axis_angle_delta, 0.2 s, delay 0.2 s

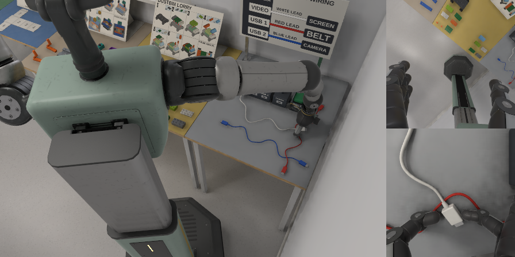R 318 -678 708, 5 1 -100, 74 -67 3, 31, tips 0 -25 129, 23 101 131, 0 24 130, -23 102 129. L 532 184 1387, 0 0 -100, 0 -100 0, 126, tips 0 76 145, 23 -74 147, 0 -74 147, -23 -74 147. Base. Camera -489 -248 1938, 58 4 -81, -6 -99 -10

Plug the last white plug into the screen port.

right position: -0.4 -0.6 -0.2; rotation: 0.04 -0.06 1.00 2.7; gripper: 3.1; thumb: 0.0 0.0 0.0; index: 0.0 0.3 -0.2; middle: 0.0 0.0 0.0; ring: 0.0 0.0 0.0
left position: 0.0 0.0 0.0; rotation: -0.78 -0.44 -0.45 0.1
base: 0.0 0.0 0.0
